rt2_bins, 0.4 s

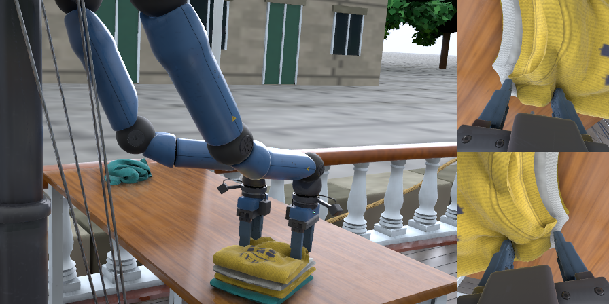R 575 -83 84, -1 0 -100, 88 47 -1, 59. L 500 41 84, 0 0 -100, -88 -47 1, 59. Base. Camera -357 -1130 612, 54 82 -20, 84 -54 6

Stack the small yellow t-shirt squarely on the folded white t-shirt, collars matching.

0 133 130 128 129 128 127 75 133 131 129 128 128 128 75 128 128 128
